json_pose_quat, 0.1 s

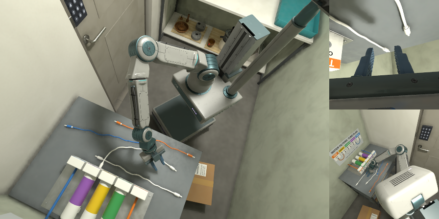R 518 289 87, -4 66 -75, -100 -8 -2, 36. Base. Camera 598 305 1004, -27 -26 -93, -85 52 10
{"arm": {"position": [0.518, 0.289, 0.087], "rotation": [0.244, -0.691, 0.632, 0.254], "gripper": 0.036}, "base": [0.000, 0.000, 0.000]}

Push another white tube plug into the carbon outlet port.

{"arm": {"position": [0.493, 0.292, 0.077], "rotation": [0.218, -0.748, 0.563, 0.276]}}
